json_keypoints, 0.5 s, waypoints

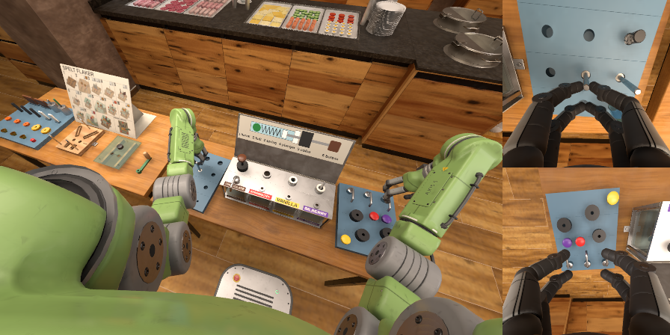R 494 -379 236, 0 0 -100, 4 100 0, 46, tips 18 -31 147, 18 31 146, -18 31 146, -18 -31 146. L 538 413 88, 0 0 -100, 4 100 0, 6, tips 18 11 147, 18 -11 146, -18 -7 147, -18 5 147. Base. Camera 101 20 832, 52 16 -84, 28 -96 0
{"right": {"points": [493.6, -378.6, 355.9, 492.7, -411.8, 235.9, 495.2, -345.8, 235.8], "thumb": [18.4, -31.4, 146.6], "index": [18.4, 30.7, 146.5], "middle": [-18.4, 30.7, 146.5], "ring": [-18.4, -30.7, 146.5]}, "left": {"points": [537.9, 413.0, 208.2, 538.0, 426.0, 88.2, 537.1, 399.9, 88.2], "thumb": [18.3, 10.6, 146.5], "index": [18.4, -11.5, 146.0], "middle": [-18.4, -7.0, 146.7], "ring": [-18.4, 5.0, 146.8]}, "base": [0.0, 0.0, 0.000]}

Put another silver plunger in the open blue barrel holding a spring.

{"right": {"points": [493.6, -378.4, 356.0, 492.6, -411.7, 236.0, 495.1, -345.4, 235.9], "thumb": [18.4, -31.2, 146.6], "index": [18.4, 31.4, 146.5], "middle": [-18.4, 31.4, 146.5], "ring": [-18.4, -31.4, 146.5]}, "left": {"points": [543.4, 394.6, 247.0, 543.5, 404.7, 127.0, 542.8, 384.7, 127.0], "thumb": [18.3, -13.6, 133.3], "index": [18.4, 21.4, 126.5], "middle": [-18.4, 24.9, 125.7], "ring": [-18.4, -28.9, 123.4]}, "base": [0.1, 0.0, 0.000]}
